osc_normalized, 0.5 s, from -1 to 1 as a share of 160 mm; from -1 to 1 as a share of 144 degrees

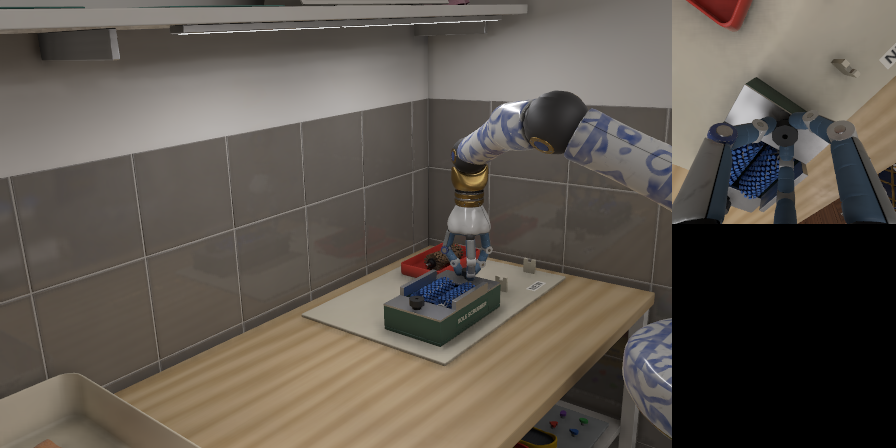R 616 -72 80, 1 -1 -100, -99 -15 -1, 22, tips 0 -18 145, 19 4 145, -15 13 145. Base. Camera -127 1042 586, 69 -67 -28, -71 -70 -4

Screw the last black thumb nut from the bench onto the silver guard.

[-0.003, -0.002, -0.001, 0.003, -0.001, -0.254, 0.89, 0.000, 0.000, 0.000, -0.003, 0.035, 0.010, -0.005, -0.028, -0.006, 0.000, 0.000, 0.000]
